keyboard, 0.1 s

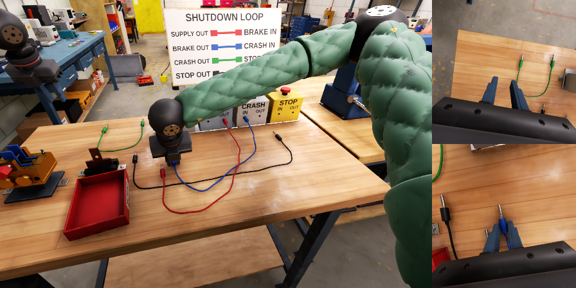R -135 425 491, -10 94 33, 96 0 29, 18. L -508 260 605, -4 95 32, 99 0 14, 27. Camera 440, 0 59 81, 100 0 0

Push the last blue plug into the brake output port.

R> x17
